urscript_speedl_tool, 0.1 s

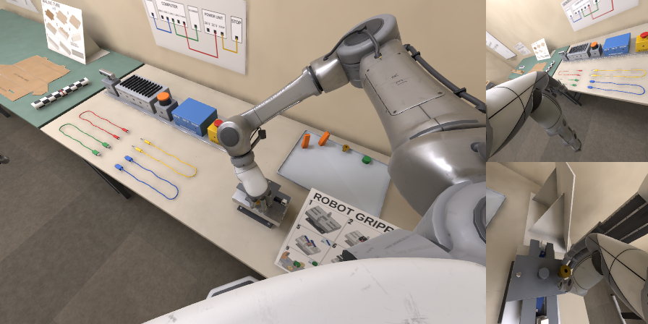R 46 593 288, 0 100 0, 48 0 -88, 31, tips 15 27 134, 26 74 135, 7 74 135, -11 44 71. L -505 357 205, 0 100 0, 30 0 -95, 104, tips 9 10 133, 25 -112 135, 6 -113 135, -11 -113 131. Base. Camera 729, 0 81 59, 100 0 0

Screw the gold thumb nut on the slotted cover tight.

speedl(in_tool([0.000, 0.000, 0.000, 0.00, 0.00, 0.00]), a=5) # right
rq_move(181) # right
set_thumb([0.000, 0.012, -0.001]) # right
set_index([0.000, 0.000, 0.000]) # right
set_middle([0.000, -0.016, 0.000]) # right
set_ring([0.000, 0.000, 0.000]) # right
speedl(in_tool([0.000, 0.000, 0.000, 0.00, 0.00, 0.00]), a=5) # left
rq_move(0) # left
set_thumb([0.000, 0.000, 0.000]) # left
set_index([0.000, 0.000, 0.000]) # left
set_middle([0.000, 0.000, 0.000]) # left
set_ring([0.000, 0.000, 0.000]) # left
set_base([0.000, 0.000, 0.00])
